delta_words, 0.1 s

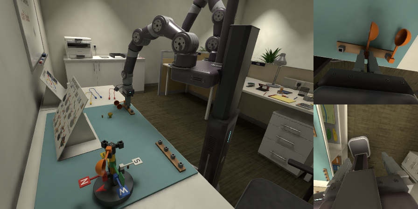R 188 185 1251, 0 100 0, 65 0 76, 94. L -184 474 1082, 1 100 0, -49 1 87, 14. Base. Camera 528, 2 39 92, 100 -6 0

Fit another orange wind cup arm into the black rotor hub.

R right 0 tipaway 0 L up 3 near 1 tipaway 0 close 4 B500500500
